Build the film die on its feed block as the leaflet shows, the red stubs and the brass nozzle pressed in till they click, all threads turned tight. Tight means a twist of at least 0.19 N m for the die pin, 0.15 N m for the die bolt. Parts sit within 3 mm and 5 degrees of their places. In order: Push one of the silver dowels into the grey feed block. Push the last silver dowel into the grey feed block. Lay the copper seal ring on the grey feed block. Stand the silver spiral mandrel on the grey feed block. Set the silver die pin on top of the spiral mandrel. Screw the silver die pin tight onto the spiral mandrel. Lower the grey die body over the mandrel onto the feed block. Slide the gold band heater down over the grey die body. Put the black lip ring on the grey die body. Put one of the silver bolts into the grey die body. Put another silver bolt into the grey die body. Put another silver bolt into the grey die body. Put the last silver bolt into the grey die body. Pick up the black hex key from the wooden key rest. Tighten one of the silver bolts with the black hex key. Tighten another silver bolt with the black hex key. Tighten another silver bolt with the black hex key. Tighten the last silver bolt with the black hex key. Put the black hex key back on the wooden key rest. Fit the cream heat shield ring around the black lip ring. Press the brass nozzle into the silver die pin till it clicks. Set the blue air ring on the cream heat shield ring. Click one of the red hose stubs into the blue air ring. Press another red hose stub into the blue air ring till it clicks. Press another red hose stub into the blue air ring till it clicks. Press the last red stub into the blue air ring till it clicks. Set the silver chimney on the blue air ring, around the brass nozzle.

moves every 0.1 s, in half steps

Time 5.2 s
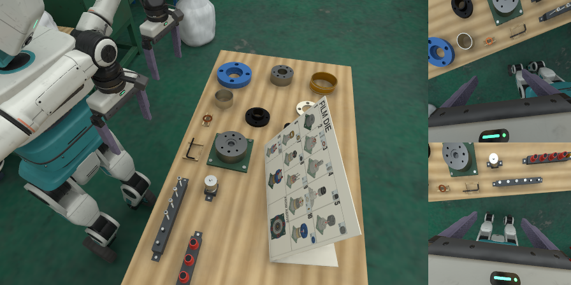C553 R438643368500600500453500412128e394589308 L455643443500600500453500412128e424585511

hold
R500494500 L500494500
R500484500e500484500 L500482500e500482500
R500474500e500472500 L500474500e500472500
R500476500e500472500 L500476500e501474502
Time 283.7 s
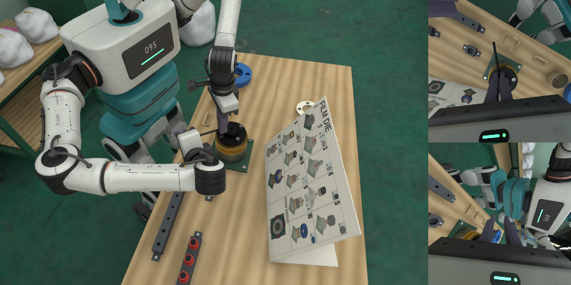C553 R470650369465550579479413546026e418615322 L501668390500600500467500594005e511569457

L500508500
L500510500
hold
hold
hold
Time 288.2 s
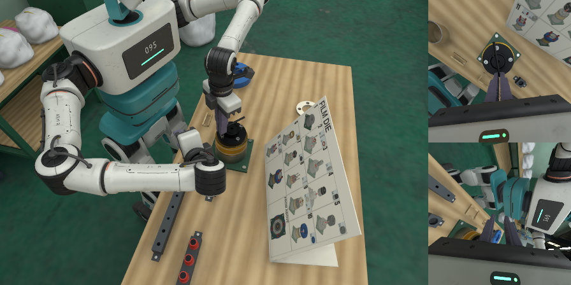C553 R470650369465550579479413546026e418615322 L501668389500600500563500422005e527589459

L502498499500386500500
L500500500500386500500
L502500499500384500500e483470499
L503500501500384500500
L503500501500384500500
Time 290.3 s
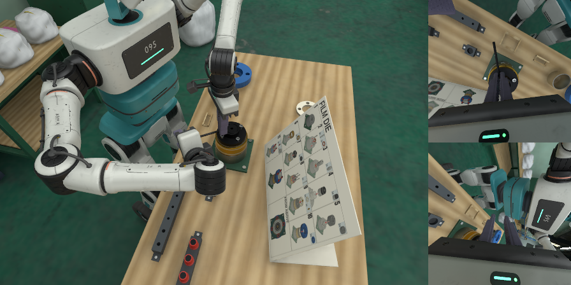C553 R470650369465550579479414546026e418615322 L502670390500600500467500594005e511569457

L502502499500546500504
L501502497500594500500
L501502497500612500500e528530504
L501502497500614500500
L500502496500614500500
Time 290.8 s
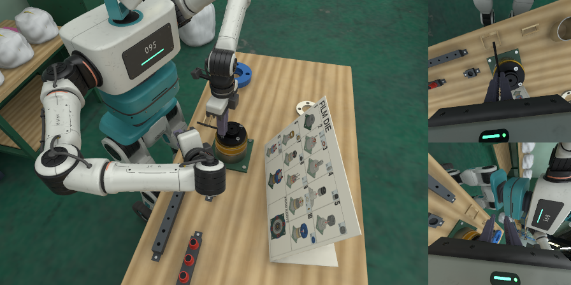C553 R469650369465550579479414546026e418615322 L502670390501600500550499586005e517575458

L500502496499612503500
L498502497499612503500
L498502497498614501500e521526504
L498502497498614501500
L498502497498614501500
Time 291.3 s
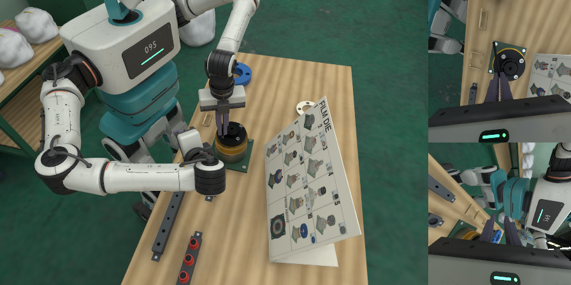C553 R469650369465550579479414546026e418615322 L501670390500600501600500500005e523583458

L496502498498614501500
L496502498498614501500
L497502499499612503500e513522502
L497502499499612503500
L497502499500614500500
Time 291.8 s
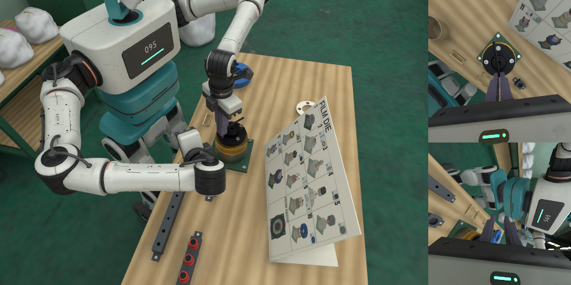C553 R470650369465550579479414546026e418615322 L501670390500600500549500413005e527589459

L497502499500614500500
L497502499499614503500
L498502501499610503500e509520504
L498502501498590501500
L498502501500568500500
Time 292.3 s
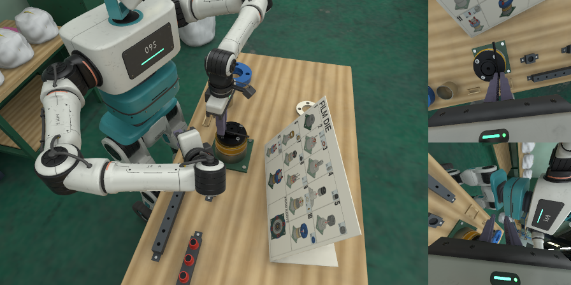C553 R470650369465550579479414546026e418615322 L501670390500600499460500409006e530595459

L498502501500558500500
L498502501501558502500
L498502501503560501500
L499502498502556499504
L499502498500536500500
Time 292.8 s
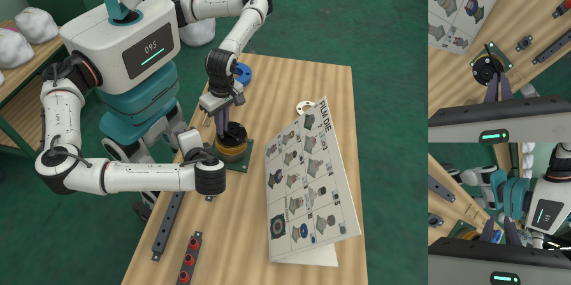C553 R470650369465550579479414546026e418615322 L501670391500600500422500438008e531598459

L498502497500516500504
L498502497
hold
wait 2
L498502497500478500490
L498500497500458500500e496486500
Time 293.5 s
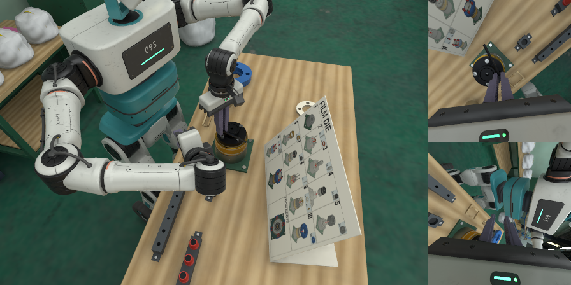C553 R470650369465550579479414546026e418615322 L501670391500600500424500435007e531598460

L498498497500464500500
L501494497500480500500
L501490497499488498500
L501488497499488498500
L502488499499486498500
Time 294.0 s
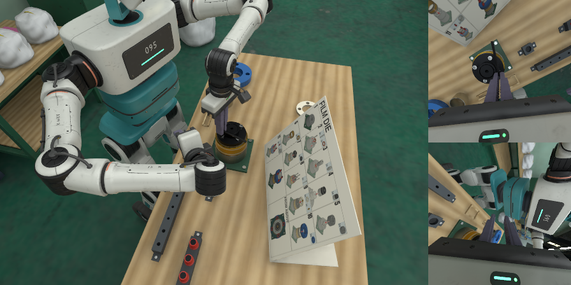C553 R470650369465550579479413546026e418615322 L500669391499600500440500420005e530596460

L502494499499486498500
L500500500502486499500
L500500500500486500500
L500500500500486500500
L501500502500486500500
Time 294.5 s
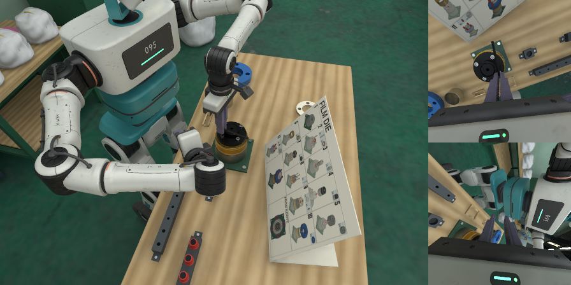C553 R470650369465550579479413546026e418615322 L501668390500600500450500413005e530595460

hold
hold
L500480500
L503460501
L510454506500502500500
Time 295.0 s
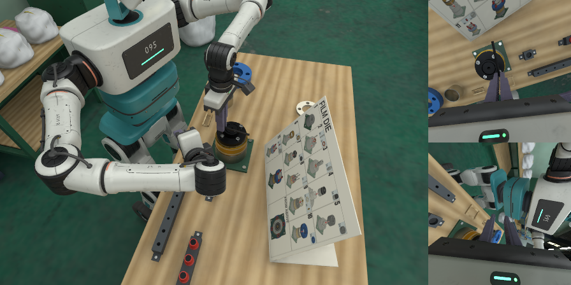C553 R470650369465550579479413546026e418615322 L501664390500600500455500411005e529593460

L522460513500508500500
L545472524500520500500
L565486535500532500500
L566500537503532501500
L556512532502528499500
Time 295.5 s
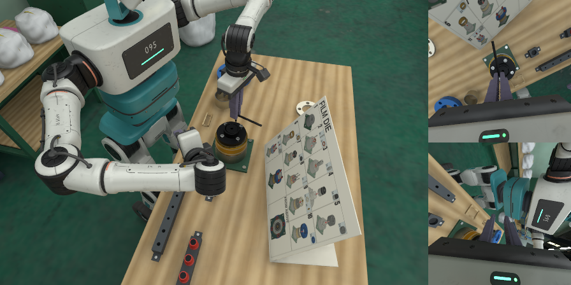C553 R470650369465550579479414546026e418615322 L513658398500600500438500422005e533593470

L534532517e512514523
L514544508500498500500e507514508
L504532502502458499500e502506499
L500512500500420500500e497492499
L499500498500402500500
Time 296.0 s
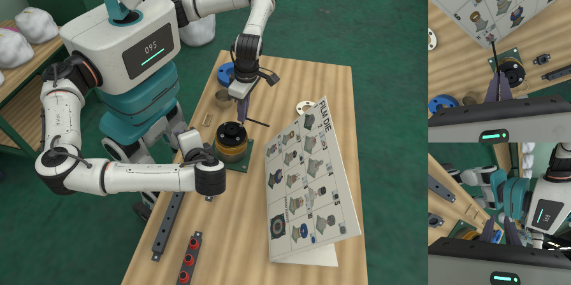C553 R470650369465550579479413546026e418615322 L518665400500600500458500409005e535595473

L499498498500400500500
L500500500500400500500
L500500500500398500500
L500498500499398498500e492478502
L500498500499400498500
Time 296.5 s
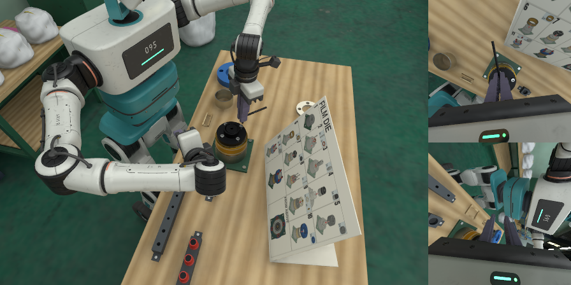C553 R470650369465550579479413546026e418615322 L518665400500600500549500413005e533591473

L498500501500400500500
L500500500500398500500e491480501
L500500500500398500500
L500500500500400500500
L500500500500400500500e488476500
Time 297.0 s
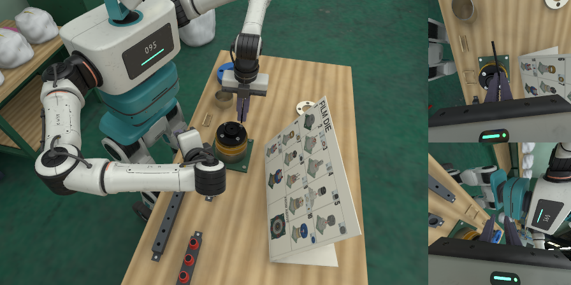C553 R470650369465550579479413546026e418615322 L518665400500600500599500489005e531586473

L500500500500398500500
L500498500500398500500
L500500500500398500500
L500500500500400500500
L500500500500400500500e481470495
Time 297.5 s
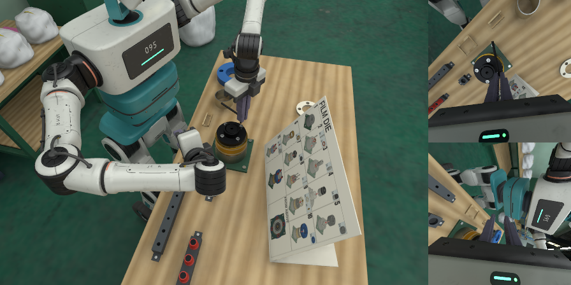C553 R470650369465550579479413546026e418615322 L518665400499600500566500575005e528580472

L500498500500398500500
L500498500500400500500
L500500500502408499500
L500500500502420499500
L500500500500444500500
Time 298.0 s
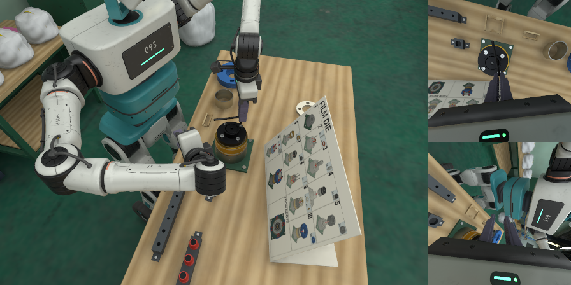C553 R470650369465550579479413546026e418615322 L518665400500600500485500599005e523573471

L500500500500468500500
L500500500500486500500
hold
hold
hold
hold
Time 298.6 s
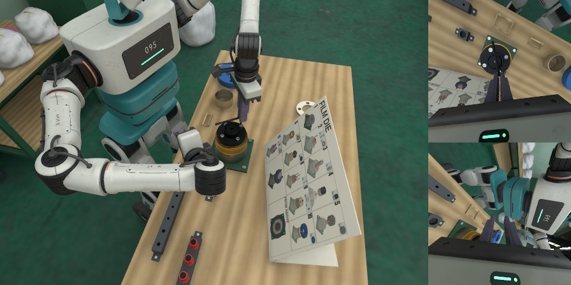C553 R470650369465550579479413546026e418615322 L518665400500600500470500595005e522572471

L503506501500502500500
L503512501
L503512501
L500510500
L500506500
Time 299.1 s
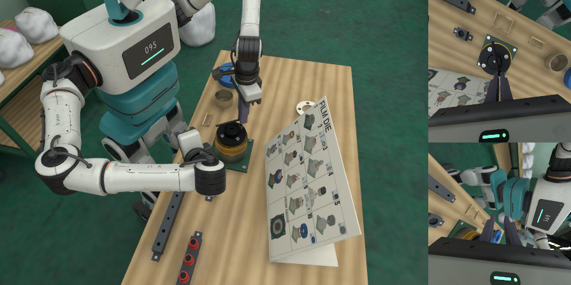C553 R470650369465550579479414546026e418615322 L519668400500600500471500596005e523573470

L501502502
hold
L498500504
L497500502
L495502499
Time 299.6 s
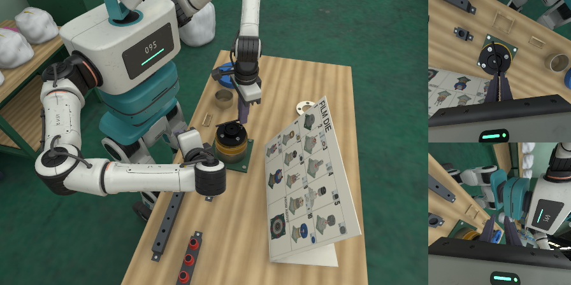C553 R470650369465550579479413546026e418615322 L519668400501600499471501596005e523573470

L498502497
L501502497
L502500499
L503500501
L501504502
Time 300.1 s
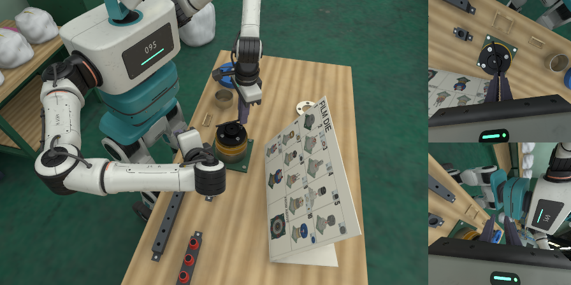C553 R469650369465550579479414546026e418615322 L519668400500600500471500596005e523574470

L498508501
hold
hold
L499502498500548500500
L501502497500596500500
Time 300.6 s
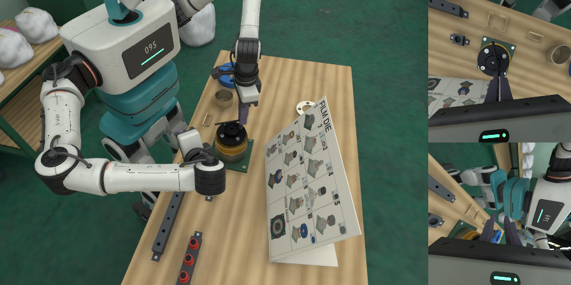C553 R470650369465550579479414546026e418615322 L519669400501600500494500600005e524575470

L500502496501612502500e520528502
L498502497501612502500
L498502497500614500500
L495502496498614501500
L495502496499614503500
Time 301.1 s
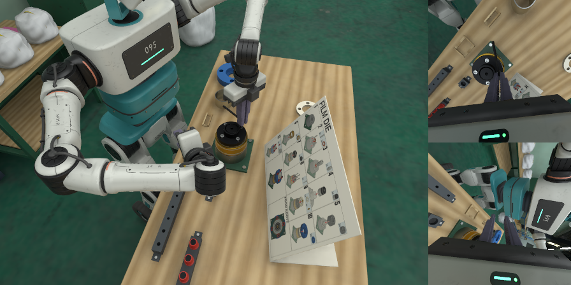C553 R470650369465550579479414546026e418615322 L518669399500600500584500554005e529582471

L496502498501614502500e513524502
L495502499500614500500
L495502499498614501500
L495502499499614503500
L494502501501614502500e510520501
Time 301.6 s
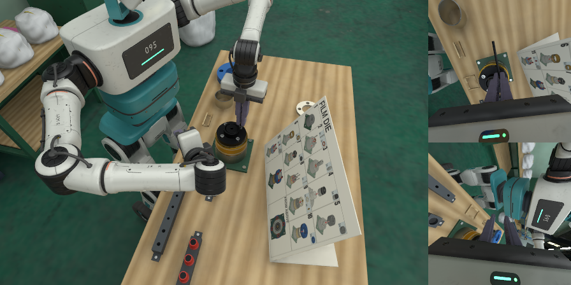C553 R470650369465550579479414546026e418615322 L517669399500600500588500453005e532589471

L494502501501612502500
L494502501501612502500
L495502503501612502500
L495502503501614502500e507516503
L498502504501614502500
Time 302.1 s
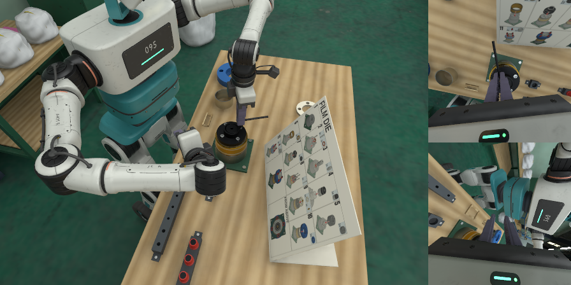C553 R470650369465550579479413546026e418615322 L517669399501600500502500400005e534594472

L498502504501612502500
L498502504501612502500
L498502504501614502500e505514504
L500502504500614500500
L500502504500612500500
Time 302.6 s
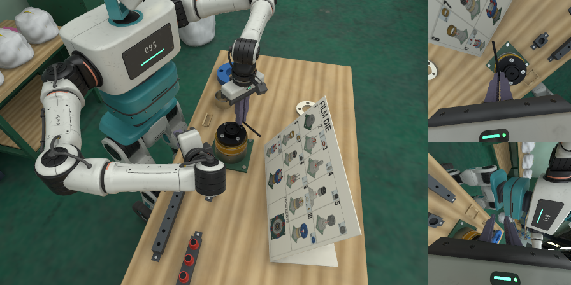C553 R470650369465550579479413546026e418615322 L517669400501600499414500449005e536599473

L501502502501612502500
L501500502503604501500e502512496
L501498502500562500500
L498494501500518500500
L498488501500496500500
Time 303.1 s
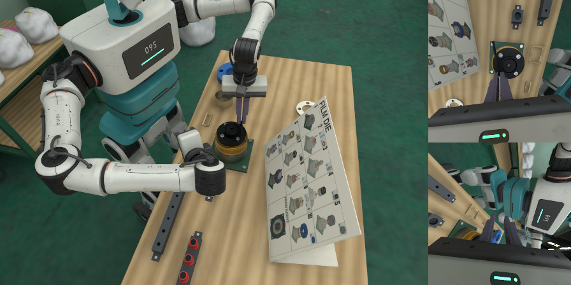C553 R470650369465550579479413546026e418615322 L518668400500600500400500505005e537601473

L498486501501482502500
L496492500501446502500
L497498499500406500500e495482499
L496500498500388500500
L496498498500384500500
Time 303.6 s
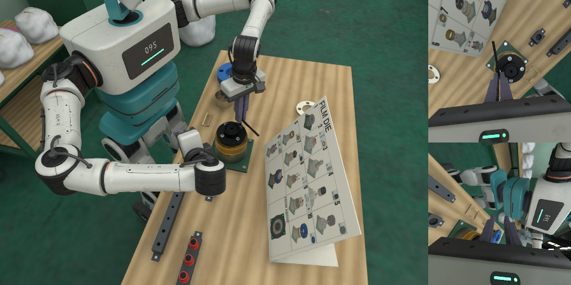C553 R470650369465550579479413546026e418615322 L517667400500600500421500438005e536598473

L498500497500384500500
L500500496500384500500e493480497
L500500496500384500500
L500500496500384500500
L500500496500384500500e492480498
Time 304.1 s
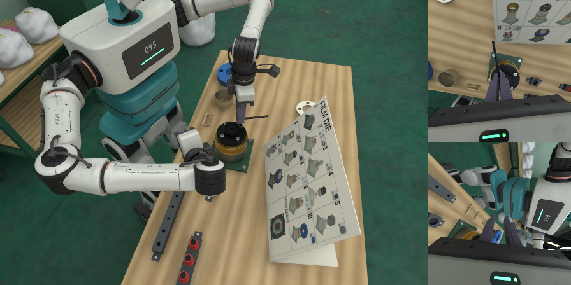C553 R470650369465550579479414546026e418615322 L516667399500600501519501402005e534594472

L502500496500384500500
L502500496499386498500
L503500498499386498500e490478499
L503498498500384500500
L504498500500384500500
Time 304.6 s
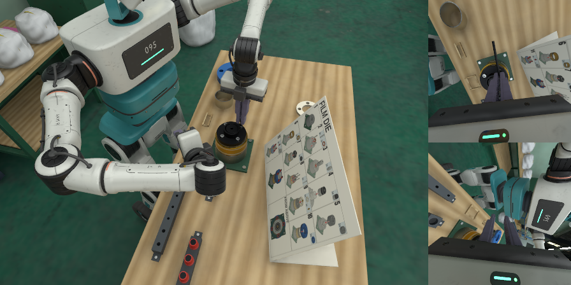C553 R470650369465550579479413546026e418615322 L517667399500600500596500470005e532588471

L504500500500384500500e488474500
L504500500500384500500
L503500501500384500500
L504500502500384500500
L502500503499384498500e481470500
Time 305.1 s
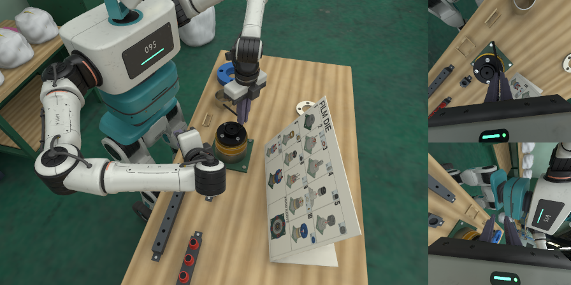C553 R470650369465550579479413546026e418615322 L518667399500600500570500571005e528582471

L502500503500384500500
L500498504500384500500
L500498504500386500500e475468494
L500500504500386500500
L498500504500392500500
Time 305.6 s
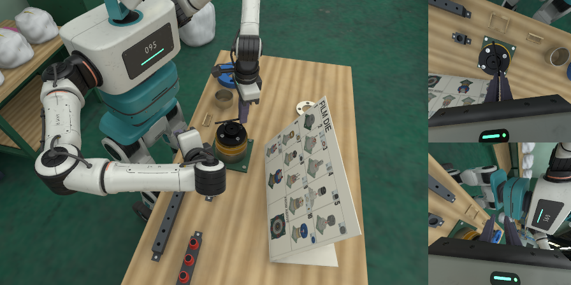C553 R470650369465550579479413546026e418615322 L518667400500600499471501596005e522573470

L499502503500432500500
L500504500501476502500
L500506500
L500506500500500500500
L500508500
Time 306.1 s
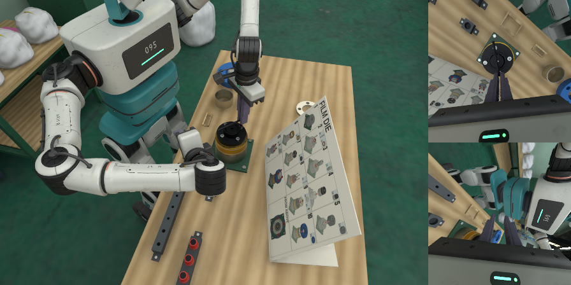C553 R470650369465550579479413546026e418615322 L518668400500600500452500588005e521571469

L498508501
L500506500
hold
hold
L499502498500550500500
L501502497500598500500
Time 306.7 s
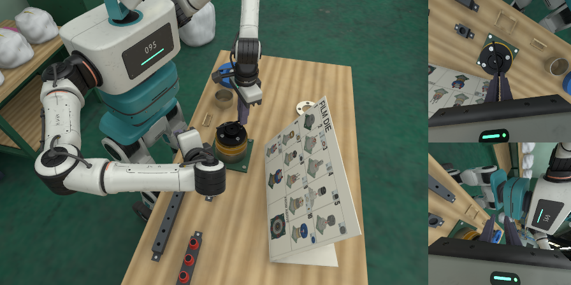C553 R469650369465550579479414546026e418615322 L519669400501600500465500594005e522573469

L500502496501616502500
L500502496501618502500e521528504
L498500497498618501500
L497500495498618501500
L495500496500618500500
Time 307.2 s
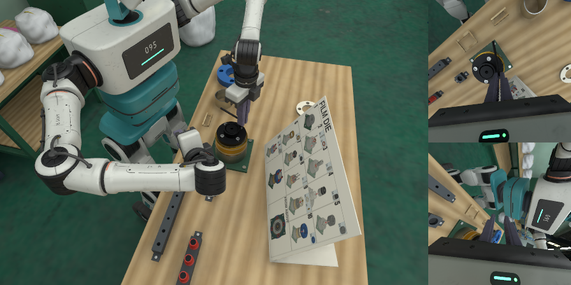C553 R470650369465550579479414546026e418615322 L518669399500600500575499566005e528581470

L495500496500618500500
L495500496499618503500e514524503
L495500499499618503500
L495500499499616503500
L495500499499616503500
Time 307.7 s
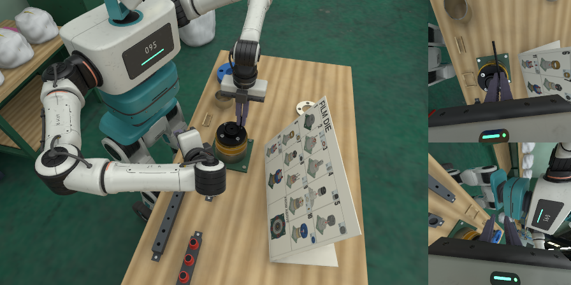C553 R470650369465550579479414546026e418615322 L517669399500600500593500463005e531588471

L494500501501618502500e511522503
L494500501498618501500
L495500503498616501500
L495500503501616502500e507516503
L497500502501618502500
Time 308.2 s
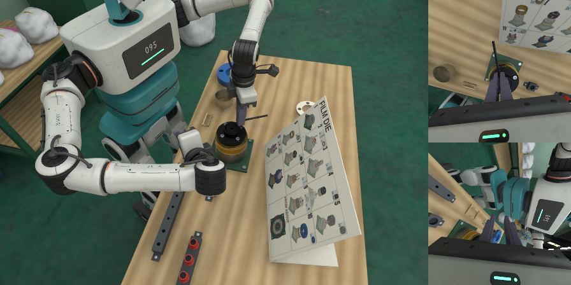C553 R470650369465550579479413546026e418615322 L517669399501600500509500400005e534593472

L498500504501618502500
L498500504501618502500
L498500504500618500500e505516501
L499502503500618500500
L499500503501618502500
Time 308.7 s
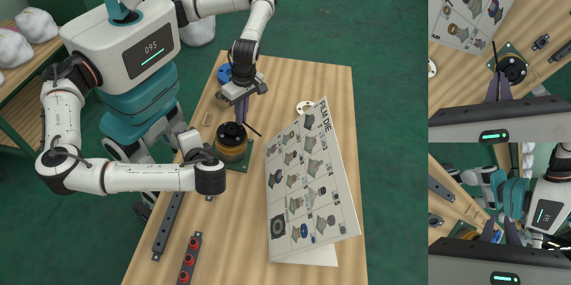C553 R470650369465550579479414546026e418615322 L517669400501600500415501447005e536598473

L501500502501616502500e504512502
L501500502501608502500
L500498500500566500500
L498494501500518500500
L498488501500494500500
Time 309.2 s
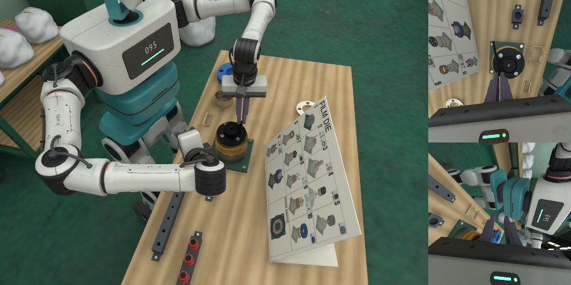C553 R470650369465550579479413546026e418615322 L518669400500600500400500505005e537601473

L498488501500482500500
L497492499500446500500
L497498499500408500500e496482500
L496500498500388500500
L496500498500384500500
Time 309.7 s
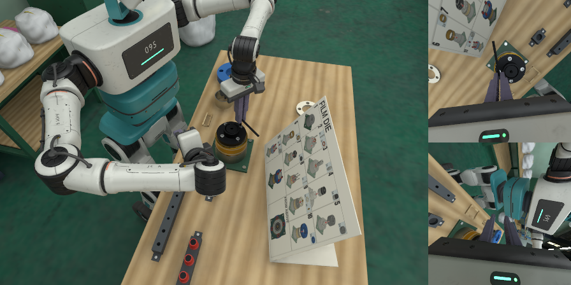C553 R470650369465550579479414546026e418615322 L517667400501600501422501438005e536597473

L498500497498384501500
L500500496498384501500e493480500
L500500496500384500500
L500498496500384500500
L500500496500384500500
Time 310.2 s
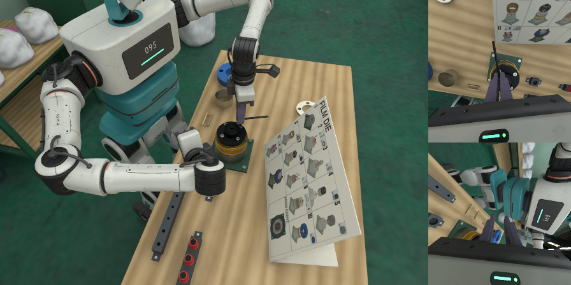C553 R470650369465550579479413546026e418615322 L516667399500600500519500402005e534593472

L502500496500384500500e492478498
L502500496500384500500
L503498498499384498500
L503500498500386500500e489476502
L503500498498386501500
